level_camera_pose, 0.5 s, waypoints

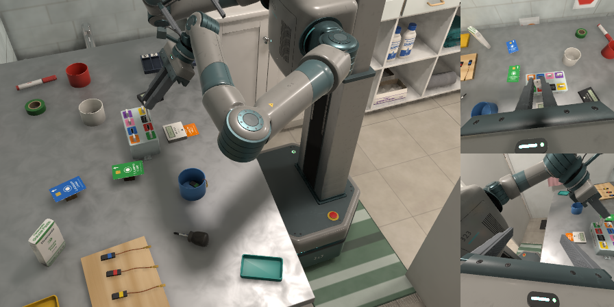R -81 738 1235, 54 52 -66, -84 36 -41, 128. L -227 829 989, -61 77 -21, -36 -4 93, 19. Camera 993, 0 72 69, 100 0 0
R480685559554552434416536459128 L443707497439577479464496593019

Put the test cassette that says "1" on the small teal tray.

R480684558554552434416536459128 L460705467437576485433456560000
